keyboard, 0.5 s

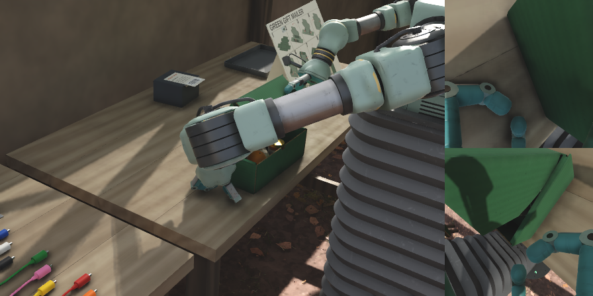R 241 639 1414, -39 77 -50, 47 63 62, 84, tips 0 -113 125, 16 10 108, -16 9 109. L 39 754 1183, 24 83 50, 37 -55 75, 82, tips 0 109 127, 16 -9 108, -16 -10 108. Base. Camera 1539, 2 48 88, 100 -5 0

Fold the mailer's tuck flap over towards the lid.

R> a17 r14 w10 x2 thumb 0 4 4 L> r16 s9 z2 thumb 0 4 -1
